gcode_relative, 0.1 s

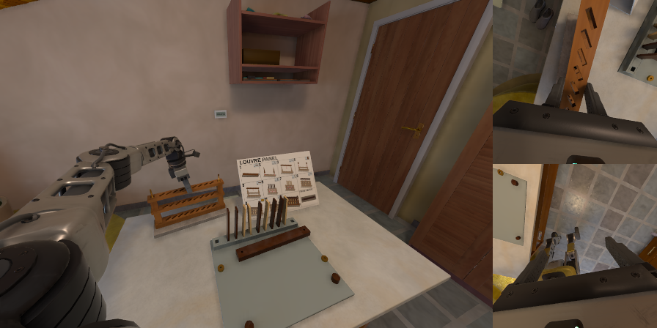R 320 -220 411, 0 0 -100, 0 -100 0, 110. L 432 650 178, 17 -8 -98, -42 -91 0, 38. Base. Head 39 25. Camera 112 58 584, 70 57 -42, 63 -78 0

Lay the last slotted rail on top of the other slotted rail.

T2 G91 G1 X0.0 Y0.0 Z-1.2 A0.0 B0.0 C0.0 S29.6
